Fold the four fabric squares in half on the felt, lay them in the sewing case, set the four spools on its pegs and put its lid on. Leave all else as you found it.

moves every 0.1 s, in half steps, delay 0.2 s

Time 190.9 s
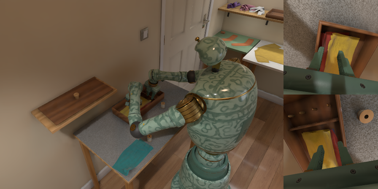C539 R513756554486598512573518434034e587721567 L480755520486598512427481566034e492723444

R502500499
hold
L500498500
hold
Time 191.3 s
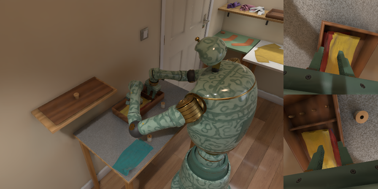C539 R513755553487598512573518434034e587721567 L480754519487598512427482566034e491722444

R515500490 L513500491499500498500
R537504472496500497500 L537504472496500497500
R553508459495500496500 L554506461495500496500
R556508457495500496500 L559508458495500496500
R559510458496500493500 L558508456495500496500e500506470
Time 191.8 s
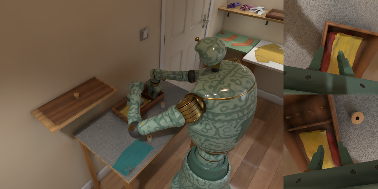C539 R518756550488599510573516434034e591723569 L485755516488599510427484566034e491722440

R559510458496502493500 L558508456495500496500
R559508458494502494500 L560508455496500493500
R558508456494500494500 L560508455496500493500
R560508455494500494500e519504510 L561508457494500494500
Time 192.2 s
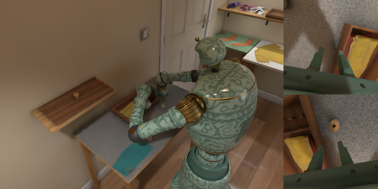C539 R531758541491599508573512433034e596724573 L498757507491599508426488566034e490722434

R559508458494500494500e518506508 L559508458494500494500
R559508458494500494500e516504507 L558508456494500494500
R558508456496500493500e513502507 L558508456494500494500
R545506466e509500504 L546504468
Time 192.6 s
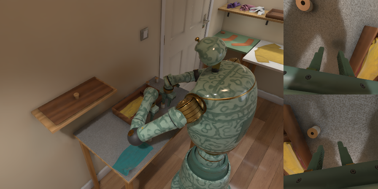C539 R543760532495600504574507433034e600725575 L510759498495600505426493567034e490722429

R523504483 L523502483
hold
R500500500 L500500500
hold
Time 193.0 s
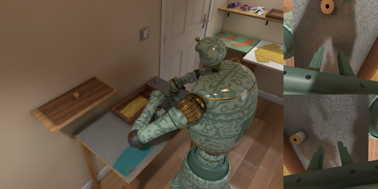C539 R551761526497600503574504433034e601725575 L518760493497600503426496567034e491722427

B500501500
B498506500
B497513500
R501498497500500500500 B495520500
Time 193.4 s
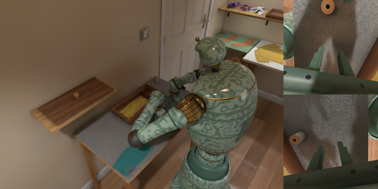C539 R551761526497600503574504433034e600725574 L518760493497600502426496567034e490722427

B494526500
B492532500
B491538500
B489542500
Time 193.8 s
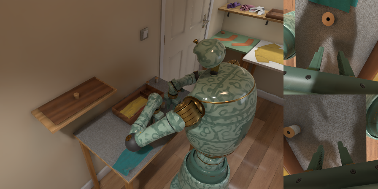C539 R546761518497600502574504433034e595725565 L513760484497600502426496567034e485722417

B489546500
B488549500
B488551500
B487552500
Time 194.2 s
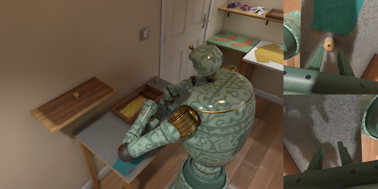C539 R537761501497600502574504433034e586725547 L505760467497600502426496567034e476722399

B487553500
B487552500
B488550500
R500500500 B488548500
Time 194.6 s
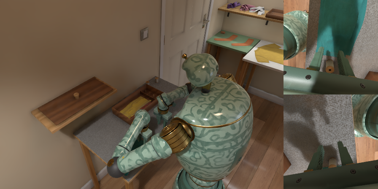C539 R526761480497600502574504433034e575725527 L494760447497600502426496567034e465722379

B489545500
B490540500
B491535500
B493530500
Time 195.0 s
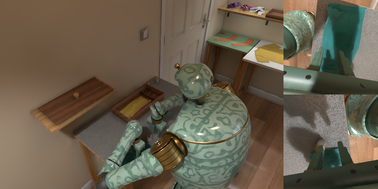C539 R517761462497600503574504433034e566725509 L484760428497600503426496567034e456722361

B494524500
B496518500
B497511500
hold
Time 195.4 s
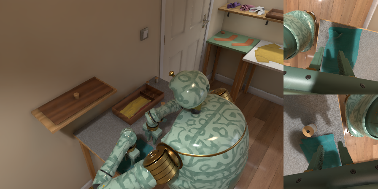C539 R511761451497600503574504433034e561725499 L478760417497600503426496567034e450722351

hold
hold
hold
hold
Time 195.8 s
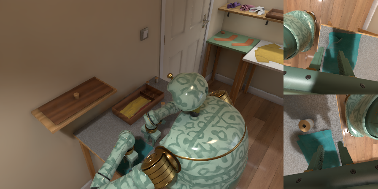C539 R510761449497600503574504433034e560725498 L478760416497600502426496567034e450722350

hold
R500506500 L501506502
R494536501 L500536504
R489566501 L501566506
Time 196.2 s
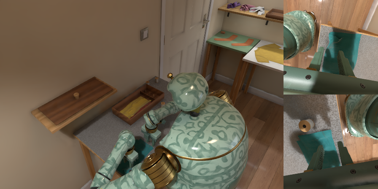C539 R510761449497600503574504433034e561725498 L477760416497600503426496567034e450722350

R489570501e531558458 L501570506
R494558501e527546462 L500556504
R497540499e519528473 L501540502
R498524501 L502526499
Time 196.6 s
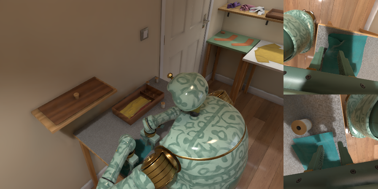C539 R508773450498600502574503433034e566735490 L477772417497600502426497567034e457731348

R500514500 L500514500
R500510500 L500508500
R500506500 L500504500
hold
